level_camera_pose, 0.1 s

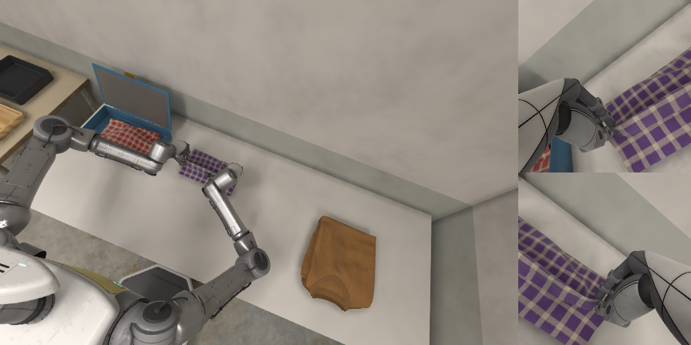R 11 1092 543, -1 100 -1, 36 1 93, 0, tips 18 45 132, 24 61 135, 6 61 135, -11 56 132. L -227 1091 638, -1 100 -2, -36 -2 -93, 0, tips 18 -48 132, 26 -60 136, 7 -59 135, -11 -54 132. Base. Camera 1982, 12 87 47, 99 -14 0
R503773386499600499536501593000t500500500i500500500m500500500r500500500 L443773410499600498464498407000t500500500i500500500m500500500r500500500 B500500500

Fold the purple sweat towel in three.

R504776390499600498536503593000t501513495i499489496m500495498 L445776413499600498464497407001t501487494i497513495m500504499
